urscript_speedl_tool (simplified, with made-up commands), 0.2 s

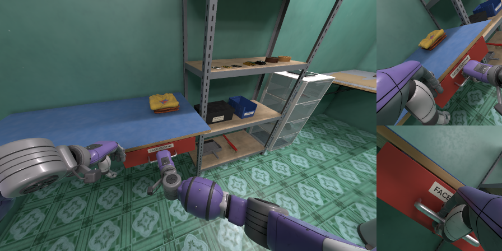R -141 526 430, -22 77 61, -26 -64 72, 0, tips 14 47 121, 22 52 124, 4 50 124, -12 50 120. L -232 348 257, 0 99 14, -4 14 -99, 37, tips 15 -21 124, 21 -73 125, 4 -73 125, -13 -74 122. Base. Head -17 36. Camera 1201, 0 58 81, 100 0 0

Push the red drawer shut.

right: speedl(in_tool([0.000, 0.005, 0.005, 0.00, 0.00, 0.00]), a=5)
right: rq_move(255)
right: set_thumb([-0.013, -0.086, 0.043])
right: set_index([0.001, 0.049, 0.025])
right: set_middle([-0.004, 0.026, 0.016])
right: set_ring([0.000, 0.006, 0.003])
left: speedl(in_tool([0.000, 0.000, 0.000, 0.00, 0.00, 0.00]), a=5)
left: rq_move(156)
left: set_thumb([0.000, 0.000, 0.000])
left: set_index([0.000, 0.000, 0.000])
left: set_middle([0.000, 0.000, 0.000])
left: set_ring([0.000, 0.000, 0.000])
set_base([0.000, 0.000, 0.00])
set_head([0.00, 0.00])
